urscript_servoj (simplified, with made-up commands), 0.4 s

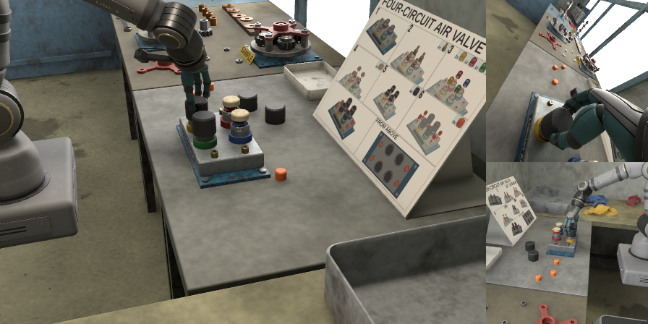R joints -11 5 -22 115 45 55 -93, 442 37 101, 0 0 -100, 54 84 0, 39, tips 12 12 104, 21 64 105, 5 64 105. Torso joints 510. Base. Camera 253 -1029 562, 22 84 -49, 96 -27 -2
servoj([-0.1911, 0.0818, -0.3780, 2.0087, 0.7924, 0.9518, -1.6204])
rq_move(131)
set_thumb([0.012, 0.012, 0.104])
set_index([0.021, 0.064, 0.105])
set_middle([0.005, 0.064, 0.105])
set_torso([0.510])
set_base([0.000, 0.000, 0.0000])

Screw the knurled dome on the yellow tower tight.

servoj([-0.1480, -0.1499, -0.1276, 2.2517, 0.2175, 0.4119, -0.3451])
rq_move(177)
set_thumb([0.015, 0.032, 0.101])
set_index([0.019, 0.055, 0.103])
set_middle([0.005, 0.054, 0.103])
